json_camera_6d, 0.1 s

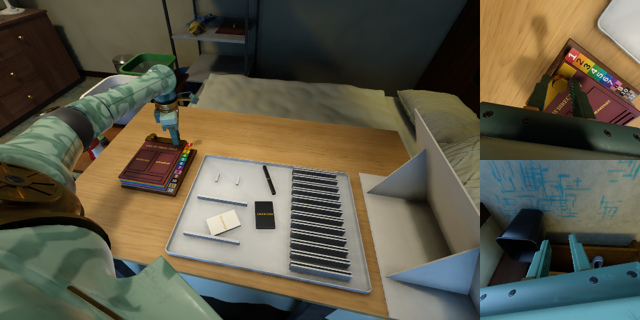R 313 914 374, 38 76 52, 4 -58 81, 30. L -224 -79 774, 0 70 72, 18 71 -69, 34. Base. Head 39 46. Camera 1360, 0 -70 -72
{"right": {"position": [0.313, 0.914, 0.374], "rotation": [-0.923, 0.294, 0.250, 0.036, -0.580, 0.814], "gripper": 0.030}, "left": {"position": [-0.224, -0.079, 0.774], "rotation": [0.984, -0.126, 0.123, 0.176, 0.705, -0.687], "gripper": 0.034}, "base": [0.000, 0.000, 0.000], "head": [0.681, 0.802]}

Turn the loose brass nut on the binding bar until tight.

{"right": {"position": [0.313, 0.914, 0.374], "rotation": [-0.923, 0.293, 0.250, 0.036, -0.580, 0.814], "gripper": 0.030}, "left": {"position": [-0.224, -0.079, 0.774], "rotation": [0.948, -0.229, 0.223, 0.320, 0.678, -0.662], "gripper": 0.000}, "base": [0.000, 0.000, 0.000], "head": [0.679, 0.803]}
